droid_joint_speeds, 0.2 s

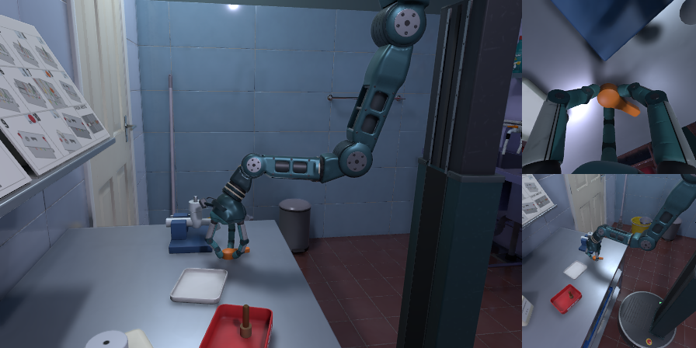R joints -1 9 83 17 -56 152, 497 37 19, 0 0 -100, -91 -41 0, 29, tips 0 -24 152, 20 12 152, -19 11 152. Torso joints 769. Base. Camera 438 945 458, -3 -97 -24, -100 2 1

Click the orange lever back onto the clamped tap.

[0.00, -0.01, 0.21, -0.04, -0.19, 0.07, 0.90, 0.000, 0.000, 0.000, 0.000, 0.000, 0.000, 0.000, 0.000, 0.000, 0.000, 0.000, 0.000, 0.00]
